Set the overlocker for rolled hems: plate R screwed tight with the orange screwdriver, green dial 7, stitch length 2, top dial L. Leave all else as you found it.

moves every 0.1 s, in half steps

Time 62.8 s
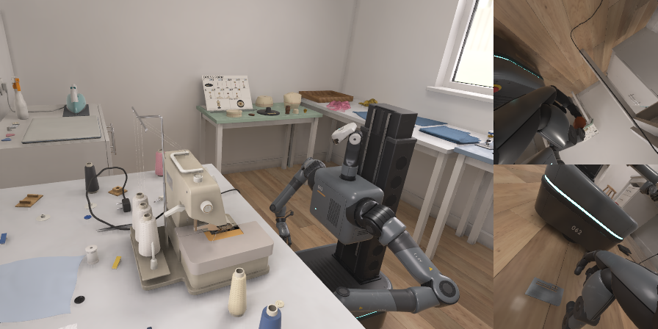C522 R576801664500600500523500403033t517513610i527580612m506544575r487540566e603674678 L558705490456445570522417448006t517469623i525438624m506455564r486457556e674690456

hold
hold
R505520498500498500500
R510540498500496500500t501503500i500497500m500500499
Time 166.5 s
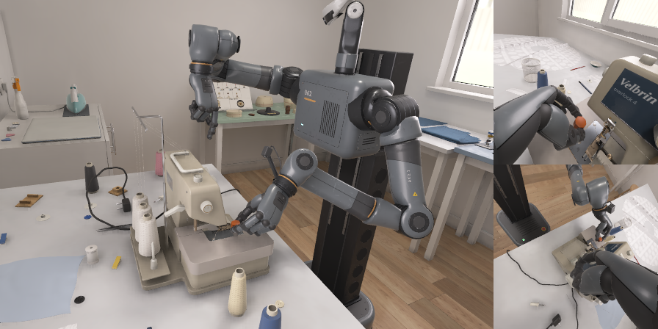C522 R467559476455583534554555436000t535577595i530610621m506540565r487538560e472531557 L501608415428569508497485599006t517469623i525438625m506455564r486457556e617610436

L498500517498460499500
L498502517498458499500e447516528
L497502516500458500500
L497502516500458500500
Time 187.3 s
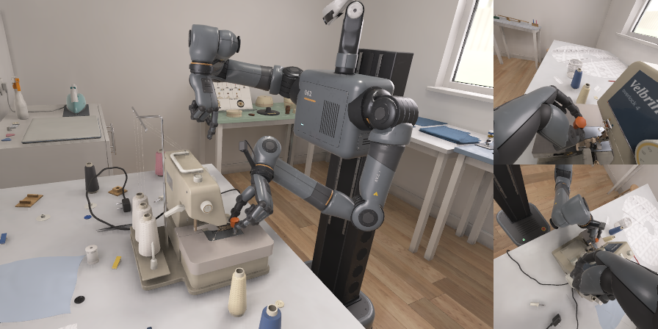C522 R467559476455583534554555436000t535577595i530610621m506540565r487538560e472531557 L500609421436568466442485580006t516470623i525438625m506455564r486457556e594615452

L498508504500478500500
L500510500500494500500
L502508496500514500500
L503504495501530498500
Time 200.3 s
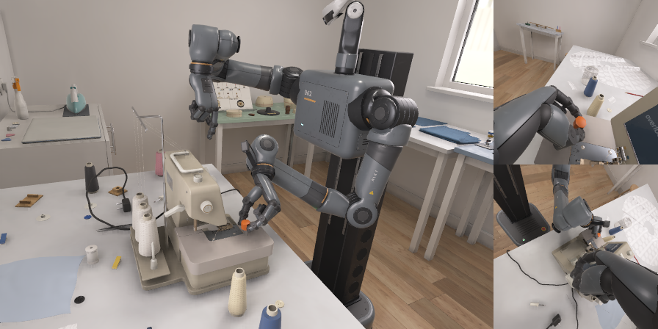C522 R467559476455583534554555436000t535577595i530610621m506540565r487538560e472531557 L507608418444568453426485565006t516469623i525438625m506455564r486457556e591616456

R500490500 Lt504488497i499512496e507490495
R500482500e501482498 Le509484500
R500474500e501474498 Le513476504
R502468501e501468498 Le516470503
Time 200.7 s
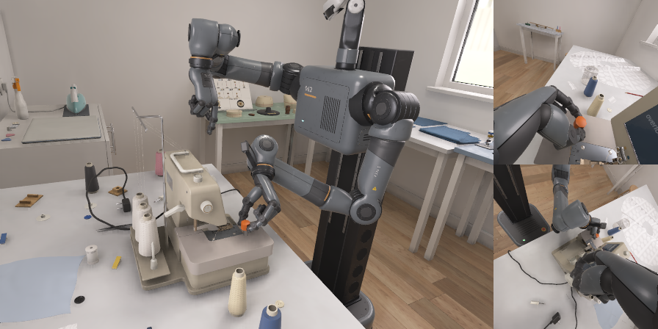C522 R466554476455583534554555436000t535577595i530610621m506540565r487538560e472528557 L507608418444568453426485565006t517469623i525438625m506455564r486457556e593612456

R502464501e500464500 Le516466503
R500464500e500464500 Le516466503
R500468500e500466500 L502500501e513468504
R500474500e501472498 Le512474503
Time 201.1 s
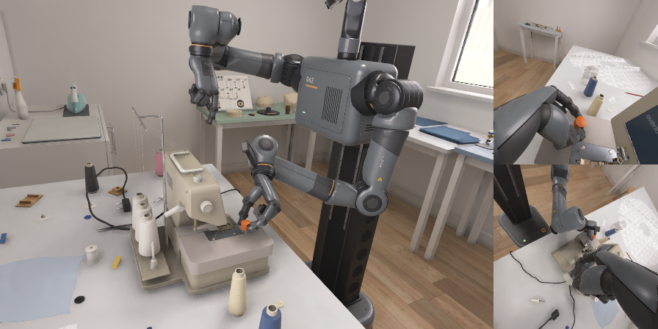C522 R467547476455583534554555436000t535577595i530610621m506540565r487538560e472520557 L507608418444568453426485565006t517469623i525438625m506455564r486457556e596605456

R500480500e501480498 Le508480502
R500488500
hold
R500500500
hold
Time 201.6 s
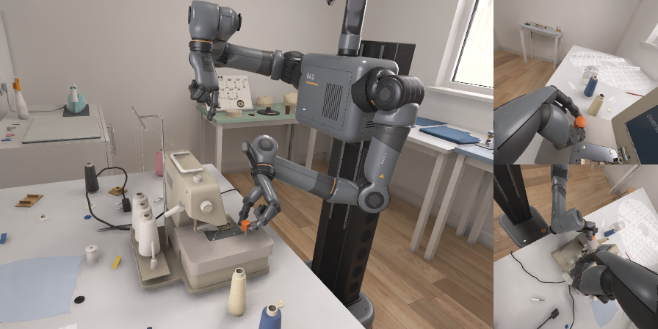C522 R467545476455583534554555436000t535577595i530610621m506540565r487538560e472518557 L507608418444568453426485565006t517469623i525438625m506455564r486457556e597603456

hold
L502500505499486506500
L501500512498470513500
L498502513498464508500
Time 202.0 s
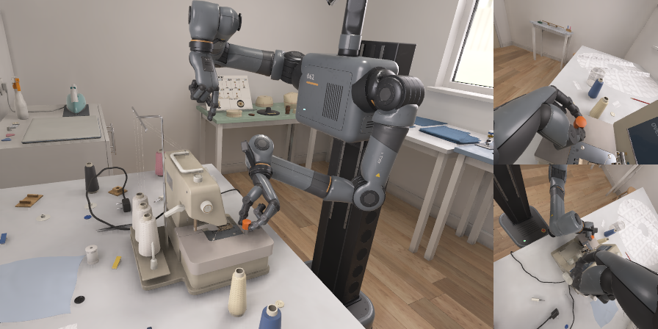C522 R467545476455583534554555436000t535577595i530610621m506540565r487538560e472518557 L507608419448565445418481555006t517469623i525438625m506455564r486457556e595603459

L497502512499466502500
L497500507500480500500
L499498502500492500500
hold
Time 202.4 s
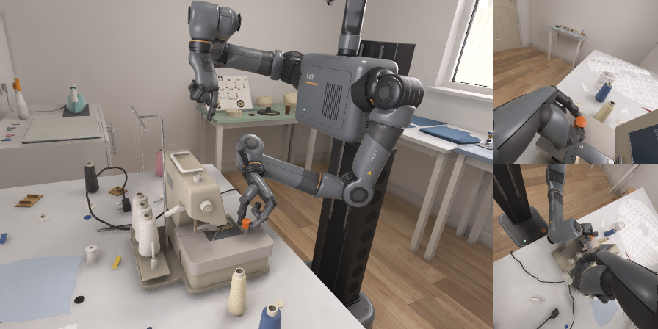C522 R466545476455583534554555436000t535577595i530610621m506540565r487538560e472518557 L507608420455565438412481544006t517469623i525438625m506455564r486457556e588602463

L502500501
hold
hold
hold
hold
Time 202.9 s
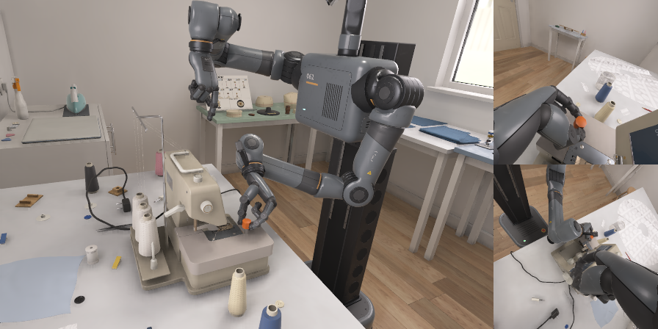C522 R466545476455583534554555436000t535577595i530610621m506540565r487538560e472518557 L507609420455565438412481544006t517469623i525438625m506455564r486457556e588602463

L493500501500512500500
L486500502500522500500
L481500502499526502500e519502507
L481502502499526502500
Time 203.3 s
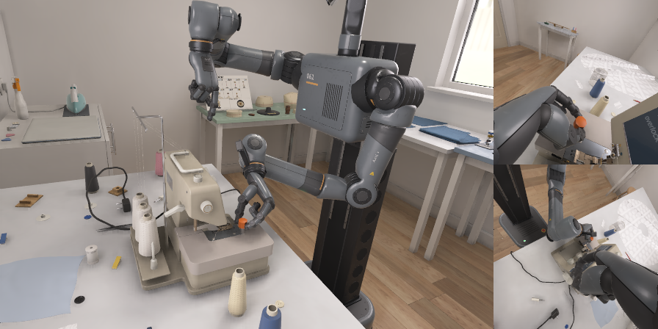C522 R466545476455583534554555436000t535577595i530610621m506540565r487538560e472518557 L504609420448565445418481555006t517469623i525438625m506455564r486457556e591602463

L480502504500526500500
L483504503500526500500
L490508502500516500500
L498512499
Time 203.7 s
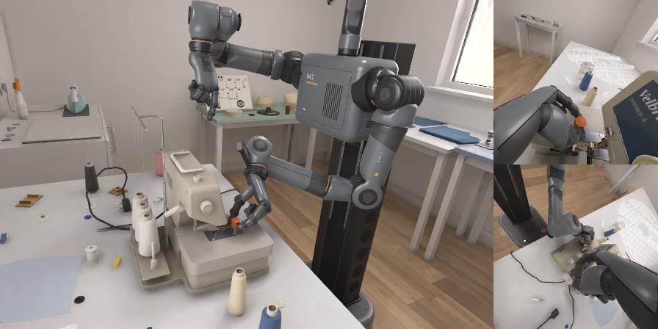C522 R466545476455583534554555436000t535577595i530610621m506540565r487538560e472518557 L500610421439565454429481567006t517469623i525438625m506455564r486457556e595603461

L500508500
hold
hold
hold
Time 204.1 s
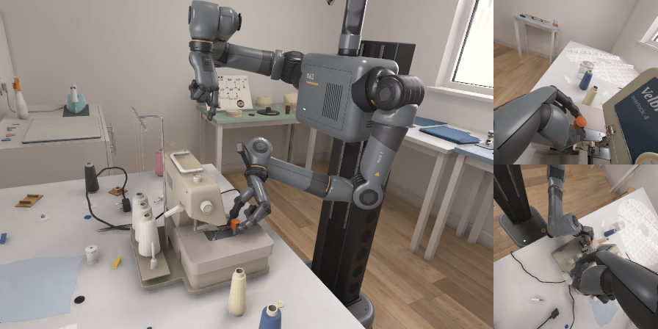C522 R467545476455583534554555436000t535577595i530610621m506540565r487538560e472518557 L500610421439564454429481568007t517469623i525438625m506455564r486457556e595603461

hold
L500498500
L500494500
L498494499
